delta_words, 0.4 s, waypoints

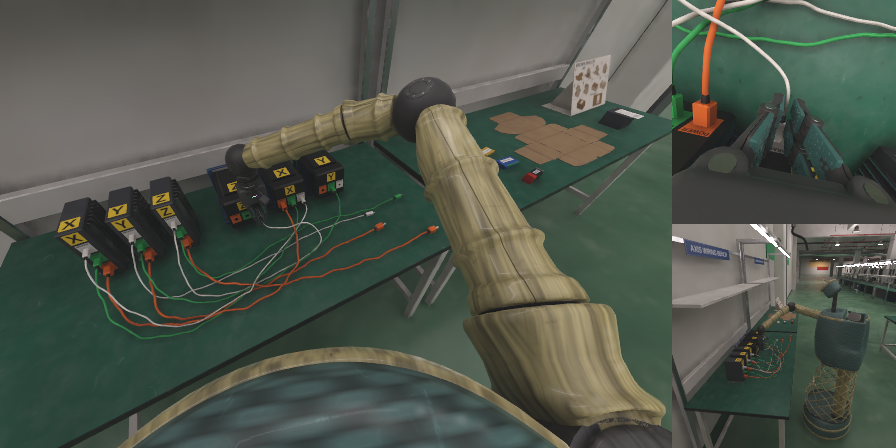R -266 607 603, -1 100 3, -88 0 -47, 12. Base. Head -8 47. Camera 678, 0 73 68, 100 0 0

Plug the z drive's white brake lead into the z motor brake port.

R up 1 tipaway 0 open 10 B500500500
